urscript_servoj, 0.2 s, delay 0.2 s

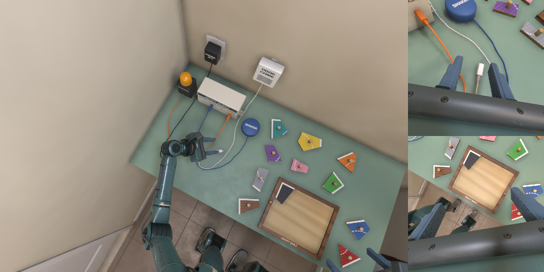R joints 65 46 -52 139 -103 95 36, 348 -102 335, 28 33 -90, 75 -67 -1, 110. L joints -2 27 25 81 76 -74 104, 444 408 66, 58 -54 -61, -68 -74 0, 44. Torso joints 483. Base. Camera 260 324 1044, 19 14 -97, 57 -82 -1
servoj([1.1320, 0.7995, -0.9109, 2.4323, -1.7988, 1.6520, 0.6286]) # right
rq_move(0) # right
servoj([-0.0359, 0.4704, 0.4444, 1.4085, 1.3244, -1.2996, 1.8082]) # left
rq_move(153) # left
set_torso([0.483])
set_base([0.000, 0.000, 0.0000])

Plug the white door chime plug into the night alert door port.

servoj([-0.0769, 0.4789, 0.4547, 1.3874, 1.3737, -1.3466, 1.7052]) # left
set_base([0.000, 0.000, 0.0001])
